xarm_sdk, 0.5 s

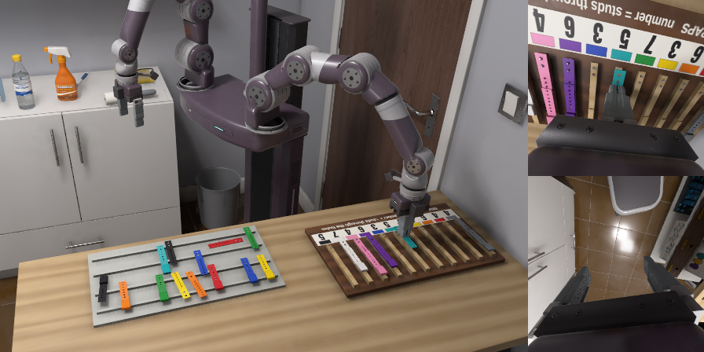R 307 -202 179, 1 0 -100, 0 100 0, 94. L -57 654 54, 0 1 -100, -93 38 0, 2. Base. Camera 1026 1266 950, -57 -63 -53, -76 65 3
right.set_servo_cartesian([307.0, -201.7, 178.6, -179.7, 0.3, 180.0])
right.set_gripper_position(850)
left.set_servo_cartesian([-56.8, 653.6, 54.2, 179.9, 0.5, -112.1])
left.set_gripper_position(19)
base.move(0.0, 0.0, 0.0)

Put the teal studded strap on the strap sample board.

right.set_servo_cartesian([307.0, -202.6, 178.5, -179.8, 0.3, 180.0])
left.set_servo_cartesian([-54.3, 651.2, 29.2, 179.9, 0.4, -112.1])
left.set_gripper_position(0)
